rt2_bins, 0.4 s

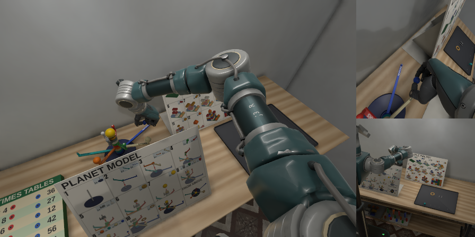R 605 -87 114, 1 32 -95, 19 -93 -31, 7, tips 17 30 106, 18 60 108, 6 43 68, -10 41 61, -21 40 55. Base. Head -24 50. Camera 125 -34 706, 59 -26 -77, -41 -91 0

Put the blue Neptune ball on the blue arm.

0 153 114 107 89 112 142 242 128 128 128 128 128 128 128 128 128 128 128 128 128 128 128 128 128 128 128 128
